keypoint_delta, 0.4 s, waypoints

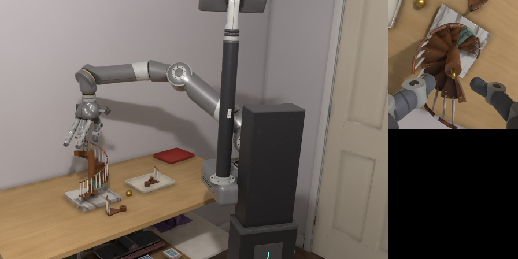R -434 585 1751, 0 100 0, -38 0 -93, 46, tips 0 -36 176, 30 125 157, 0 33 178, -30 125 157. Base. Camera 873, 1 29 96, 100 -4 0

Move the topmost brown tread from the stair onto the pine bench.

R501550500493500487503500513t500508500i500500500m500492500r500500500 B500500500
